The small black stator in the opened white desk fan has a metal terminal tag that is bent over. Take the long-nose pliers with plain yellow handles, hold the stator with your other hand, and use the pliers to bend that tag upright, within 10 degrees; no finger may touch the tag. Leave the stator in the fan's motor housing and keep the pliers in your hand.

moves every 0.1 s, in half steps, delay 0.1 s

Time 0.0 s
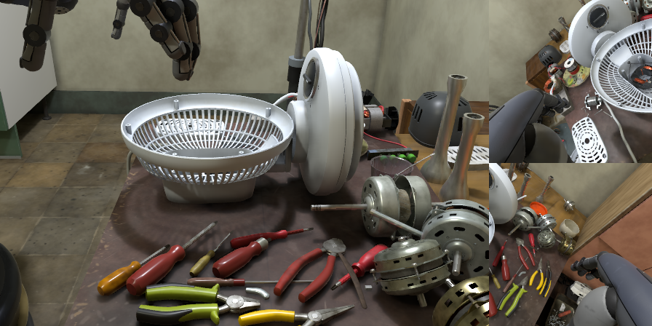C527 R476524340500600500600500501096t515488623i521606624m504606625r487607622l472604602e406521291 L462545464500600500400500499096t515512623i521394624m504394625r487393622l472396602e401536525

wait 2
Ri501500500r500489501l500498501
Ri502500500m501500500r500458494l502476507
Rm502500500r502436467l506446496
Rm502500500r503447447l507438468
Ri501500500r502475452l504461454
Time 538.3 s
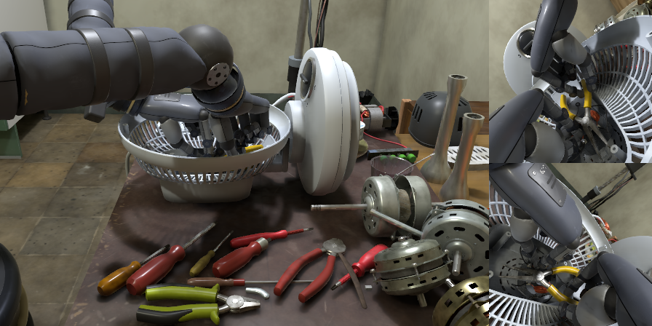C527 R503582410519598503522493597000t516536624i516558626m506544572r490540563l479540557e430528336 L490587423539592505408540500000t514460622i523452625m506443625r490459560l478460554e430511487

Rm500500497l500501498
hold
hold
hold
Rm500500499r500501499
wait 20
R503504501
hold
hold
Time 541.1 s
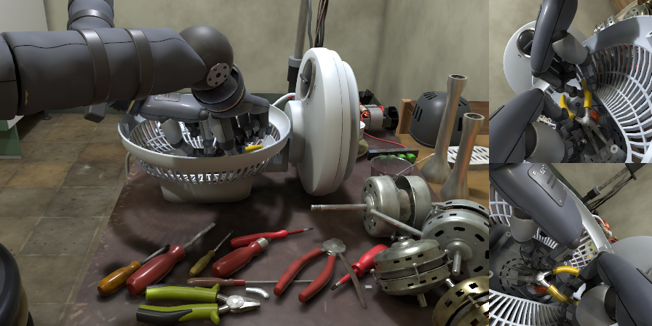C527 R503582410519598503523493597000t516536624i516558626m506544568r490541561l479541555e430528336 L490587423539592505408539500000t514460622i523452625m506443625r490459560l478460554e430511487

hold
Ri500496498
Rt500501500i500498500
Rt500499500i500501500
Rt500498500i500502500
R504506498t500496500i500503500
Rt500495500i500504500
hold
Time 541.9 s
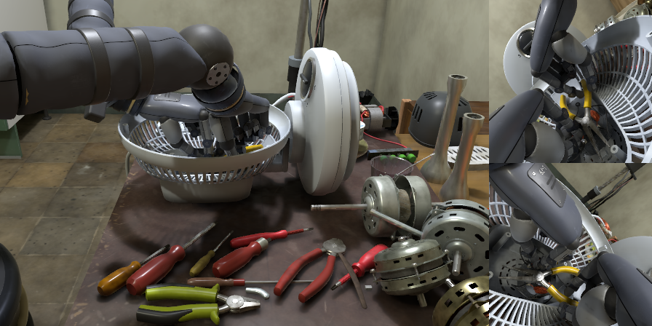C527 R503582410519598503522493597002t516535623i516561626m507544568r490541561l479541555e430528336 L490587423539592505408539500000t514460622i523452625m506443625r490459560l478460554e430511487

Rt500493501
Rt500493501
Rt500492502
hold
Rt500492502
Rt499491502
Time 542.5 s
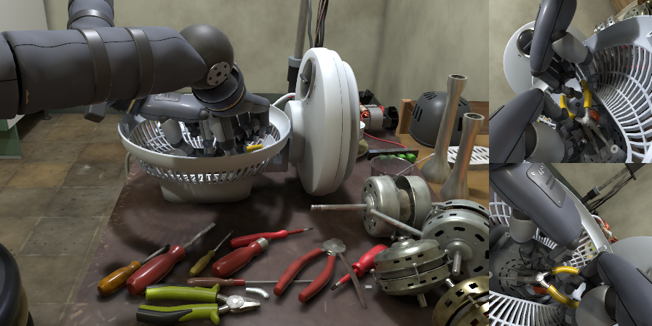C527 R503581410519598503523493597007t516532624i516563626m507544568r490541561l479541555e430528336 L490587423539592505408539500000t514460622i523452625m506443625r490459560l478460554e430511487

hold
Rt499491502
R503510497t499490501
R503516497
R503518497t499490501
R505520496t499490502
Rt500489502
hold
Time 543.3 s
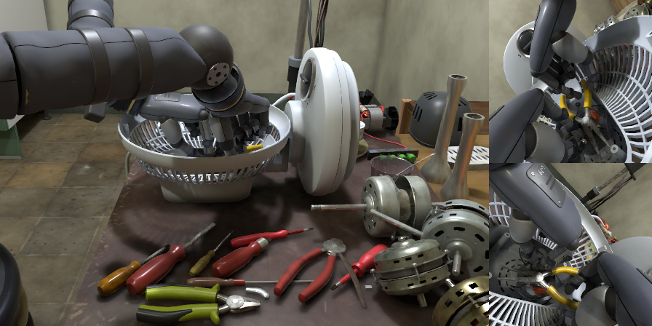C527 R503582410519598503523493597007t516531623i516563626m507544568r490541561l479541555e430528337 L490587423540592505408540500000t514460622i523452625m506442625r490459560l478460554e430511487

Rt499489503
Rt499488503
Rt498489502i500496499m500499506r500499505l500498504
Rt498499501i500492499
Rt498501501
Rt499501501i500495500
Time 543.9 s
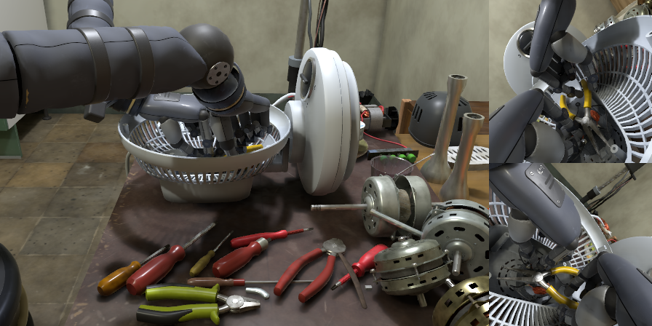C527 R503582410519598503523493597001t516535623i516558626m507543574r490540565l478539559e430528337 L490587423540592505408540500000t514460622i523452625m506442625r490459560l478460554e430511487

Rt499496501i500498499
Rt499497500i501494498m500501498r500500499l501501499
Rm500500497r500500497l501501498
Rm500500497l501500497
Ri501495498m500500497r500500497l500500497
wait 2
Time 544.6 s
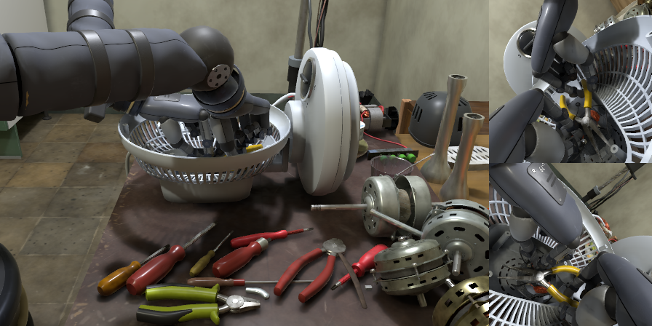C527 R503582410519598503523493597001t516535622i516558625m507544569r490540561l479540555e430528337 L490587423540592505408540500000t514460622i523452625m506442625r490459560l478460554e430511487

Rm500500498r499501499l500501499
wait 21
R502512499t500498501i501496499
R502506499t500499501i500499500
R502502499t500499500i500501500
R502498499t500498500i500501500
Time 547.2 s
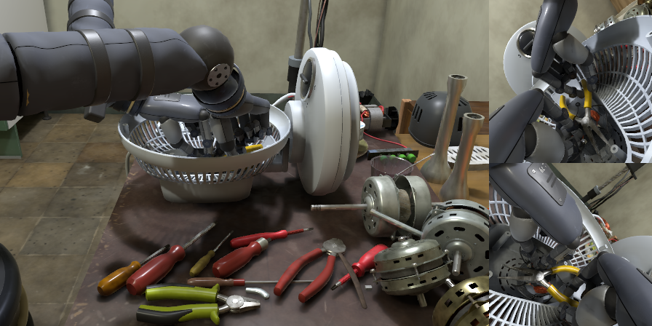C527 R503582410519598502523493597001t516535623i516559626m507544568r490541561l478540555e430528336 L490587423539592505408539500000t514460623i523452625m506443625r490459560l478460554e430511487

R503498501
R503498503
Rt500501500
R503500501t500500501i499504500m500500502r500500502l500500502
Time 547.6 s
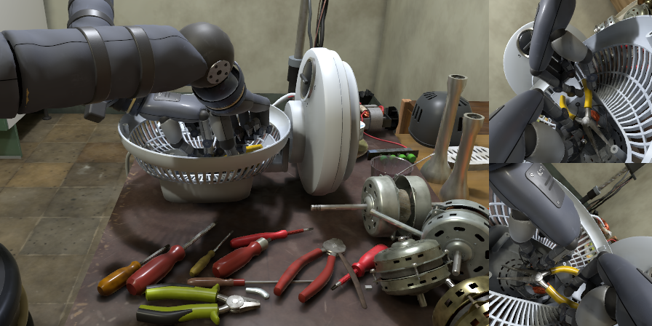C527 R503581410519598503523493597003t516533623i516559626m507544568r490541561l478540555e430528336 L490587423539592505408539500000t514460623i523452625m506443625r490459560l478460554e430511487

Rt500499501m500499503r500499503
Rt499497501m500499504
Rm500499503r500500502l500500502
Rm500500502r500500502
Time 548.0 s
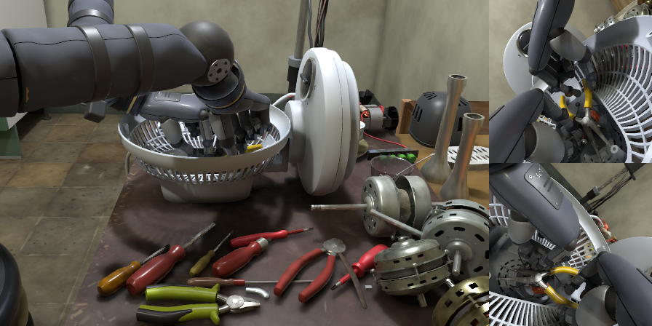C527 R503581410519598503523493597007t515531624i515563626m507543573r490540564l478540558e430528336 L490587423539592505408539500000t514460623i523452625m506443625r490459560l478460554e430511487

Ri500499500m499501502r500500502l501499503
R503504501498500501500t500500501l501500501
R505502502494500501500l501499501
R505502502490500502500
R506502504486500502500
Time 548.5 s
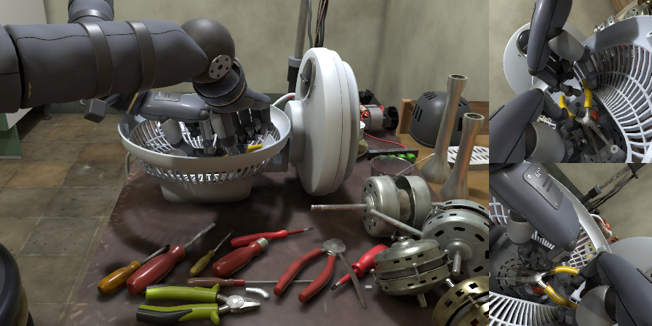C527 R504580410519598499523497597007t515531625i516562626m506544574r490540566l479539559e431526338 L490587423539592505408539500000t514460623i523452625m506443625r490459560l478460554e430511487

R504504505486500502500
R506502504486500502500
R505502502484500503500
R506502504483502501500
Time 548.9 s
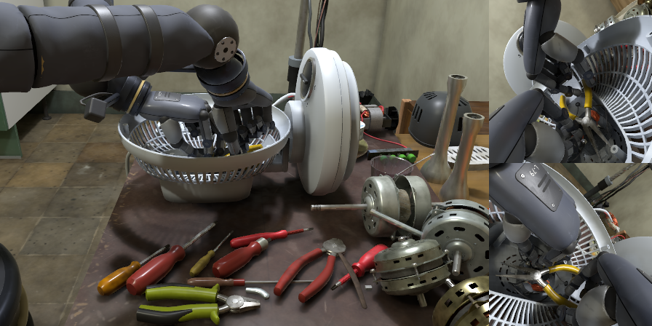C527 R504580410517598488523508597007t515531625i516562626m506544574r490540566l479539559e432523343 L490587423539592505408539500000t514460623i523452625m506443625r490459560l478460554e430511487

R506502504483502501500
R505502502486500502500
R505502502486500502500
R505504502487500501500
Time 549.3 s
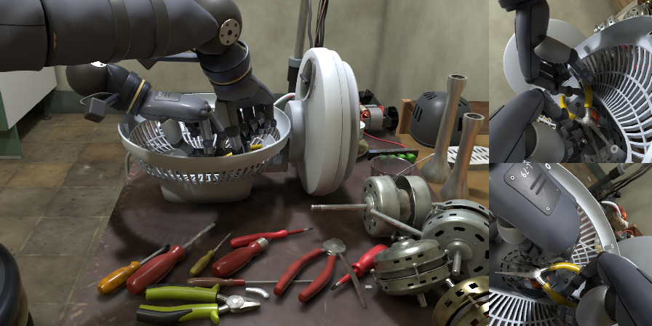C527 R505580411517596477523519595007t515531625i516562626m506544574r490540566l479539559e433520349 L490587423539592505408539500000t514460623i523452625m506443625r490459560l478460554e430511487

R505506502492500501500
R504510500496500502500
R504510498
R504512498
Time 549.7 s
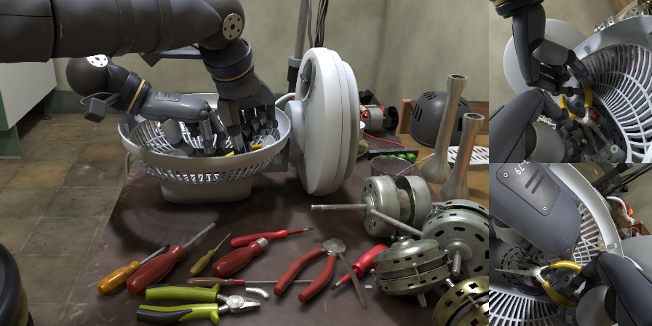C527 R505581410516595473523523595007t515531625i516562626m506544574r490540566l479539559e433520352 L490587423539592505408539500000t514460623i523452625m506443625r490459560l478460554e430511487

R504510498
R502510499
R502508499
hold
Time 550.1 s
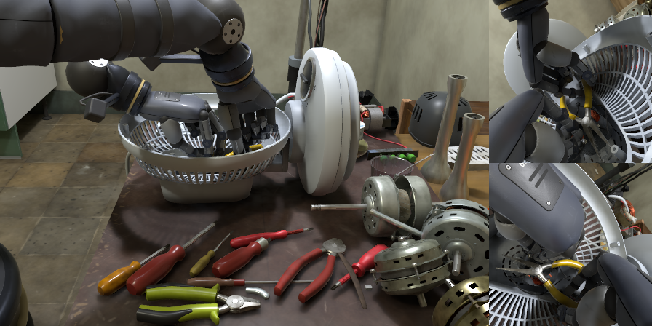C527 R505582410516595473523523595006t515532625i516562626m506544574r490540566l479539559e433521352 L490587423539592505408539500000t514460623i523452625m506443625r490459560l478460554e430511487

R504506498
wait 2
Rt500505500i500496500
Rt500506500i500495500
Ri501495500
Rt500502499i500497499
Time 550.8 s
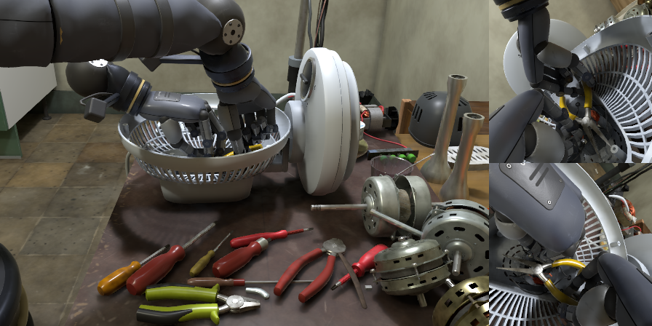C527 R505582410516595473523523595002t515534625i516559626m506544574r490540566l479539559e433521352 L490587423539592505408539500000t514460623i523452625m506443625r490459560l478460554e430511487

Rt500506498i501493498m500500498r500501498l500500499
Rm501500497r500500497l500500497
Rt501508498i501493498
Rm500500497r500500497
Rm500500497r500500497l501501498
R503506501
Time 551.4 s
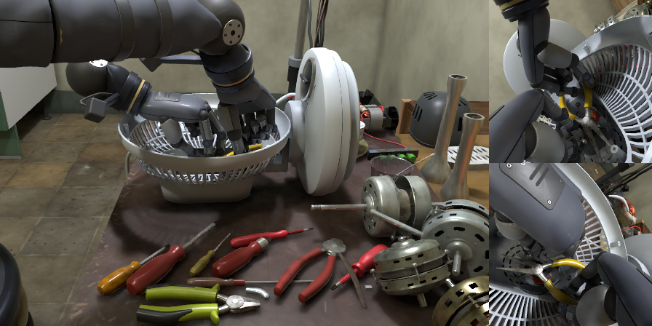C527 R505582410516595473523523595001t515535625i516559626m506544571r490540562l479539557e433521352 L490587423539592505408539500000t514460623i523452625m506443625r490459560l478460554e430511487

Rm500500497r500501498l501501498
hold
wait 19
R504504500500500500500t501509497i501492497m500500499r500501499l500500499
R504500500499500498500t501511497i502490497m500500497r500501498l500501498
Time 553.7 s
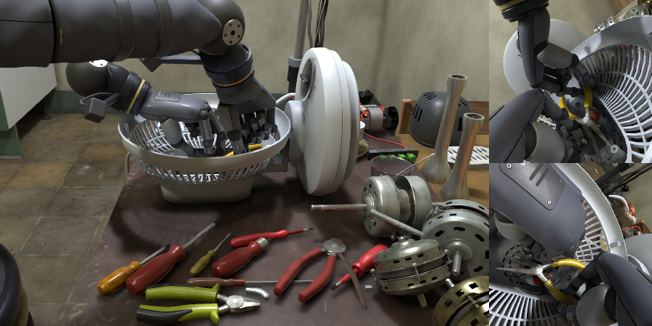C527 R505582410516595473523523595001t515535625i516558626m506544567r490541560l479540554e433521352 L490587423539592505408539500000t514460623i523452625m506443625r490459560l478460554e430511487

R504498500500500496500t501512496r500501497
R504496498500500496500m500500497l500501498
R504498498500500496500i502489496m500501498
R503498501501500493500r499501498
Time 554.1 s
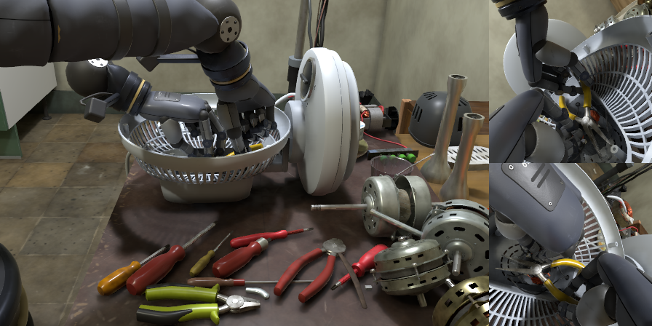C527 R506581410520594473524522595001t516536624i516559626m506545564r490542557l478542552e433520350 L490587423539592505408539500000t514460623i523452625m506443625r490459560l478460554e430511487

R504498500501500493500e499490483
R506496498500500496500
R504496500500500496500
R505498502501500493500t500509497i501488496l500500499
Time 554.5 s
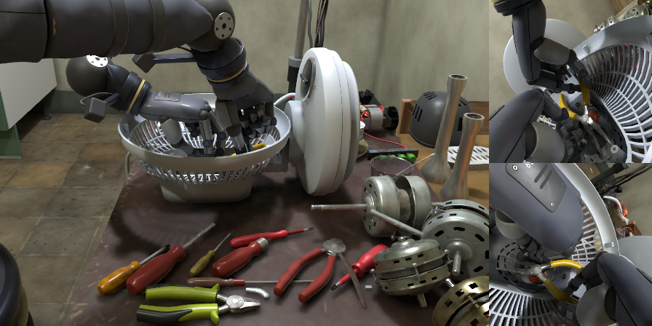C527 R506579410524593474525520595001t516537624i517559626m506545563r489543556l478542551e433519347 L490587423539592505408539500000t514460623i523452625m506443625r490459560l478460554e430511487

R504500500
hold
hold
R504500500499500498500
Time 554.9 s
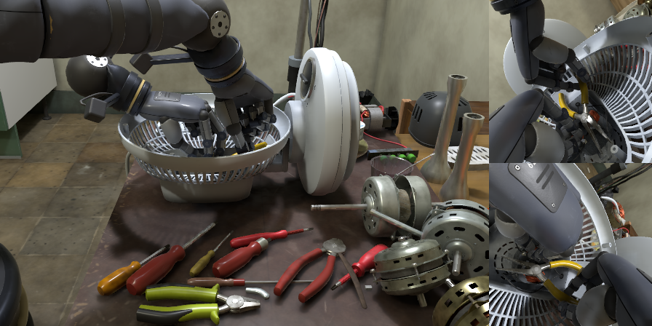C527 R506579410526593474526519595001t516537624i516559626m506545563r489543556l478542551e433518346 L490587423539592505408539500000t514460623i523452625m506443625r490459560l478460554e430511487

R504498500500500496500
R505498502500500496500
R505498502500500496500
R505498502500498496500
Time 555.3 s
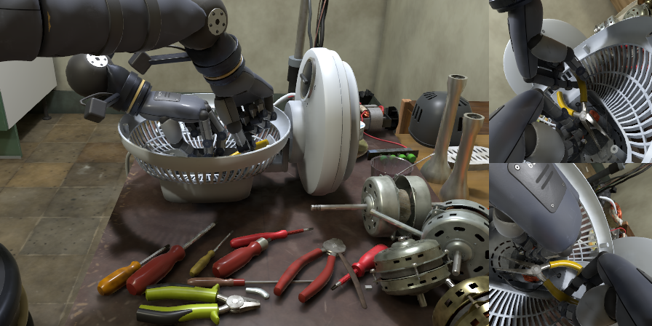C527 R507578410530592474526518595001t516537624i516559626m506545563r489543556l478542551e433518345 L490587423539592505408539500000t514460623i523452625m506443625r490459560l478460554e430511487

R507498501500498496500
R507500501500500496500
R505498502500500496500
R505498502500498496500
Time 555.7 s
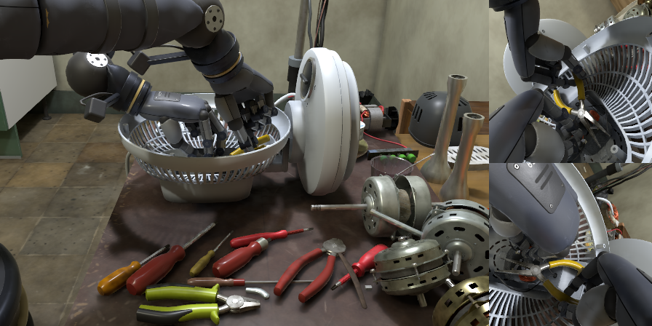C527 R508577411533591475526517595001t516536624i516559626m506545563r489543556l478542551e433517344 L490587423539592505408539500000t514460623i523452625m506443625r490459560l478460554e430511487

R507498501498496496500
R507500501498496496500
R505500502500498496500
R505500502
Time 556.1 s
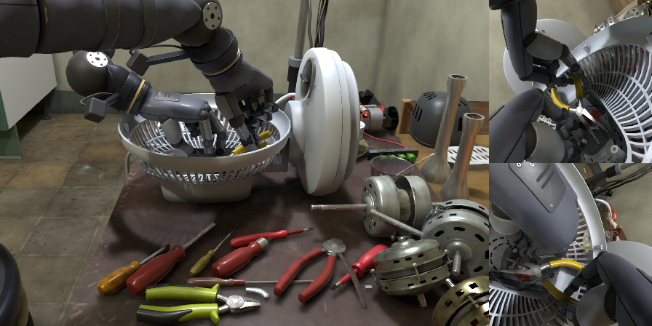C527 R509576411537589475525516596001t516536624i516559626m506545563r489543556l478542551e433517344 L490587423539592505408539500000t514460623i523452625m506443625r490459560l478460554e430511487

R504502500
hold
hold
R504502500499498498500
R505500502
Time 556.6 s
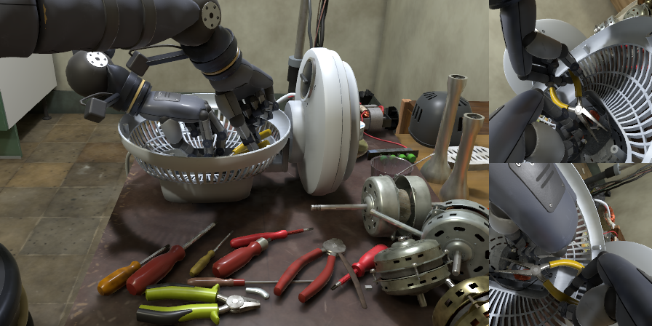C527 R509575411538589475524516596001t516536624i516559626m506545563r489543556l478542551e433517343 L490587423539592505408539500000t514460623i523452625m506443625r490459560l478460554e430511487

R506498504498496496500
R506498504
R506500504498496496500
R506500504500496496500
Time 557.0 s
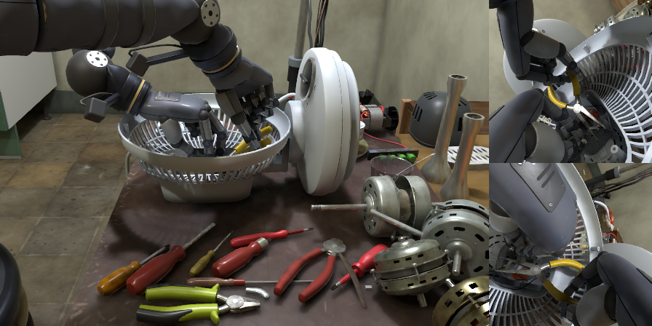C527 R510574412541588475522516596001t516536624i516559626m506545563r489543556l478542551e433517344 L490587423539592505408539500000t514460623i523452625m506443625r490459560l478460554e430511487

R506498504500496496500
R508498503499496498500
R506500504499496498500
R506500504500496496500
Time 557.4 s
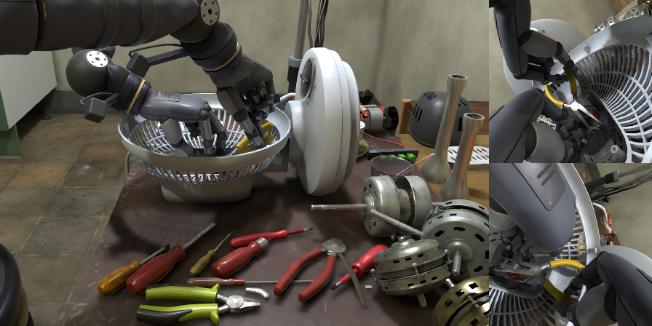C527 R510573413544587477520516597001t516536624i516559626m506545563r489543556l478542551e433517344 L490587423539592505408539500000t514460623i523452625m506443625r490459560l478460554e430511487

hold
hold
R503504501
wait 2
R503504503498498501500t501510497i502487495
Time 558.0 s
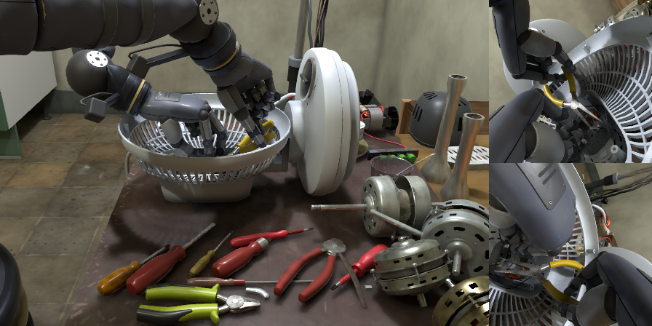C527 R511573413546586477519515597001t515536624i516559626m506545563r489543556l478542551e433517343 L490587423539592505408539500000t514460623i523452625m506443625r490459560l478460554e430511487

Rt501511497i502486495
R503504503500498500500
R503504503500496500500i502487496
R503504503498494501500
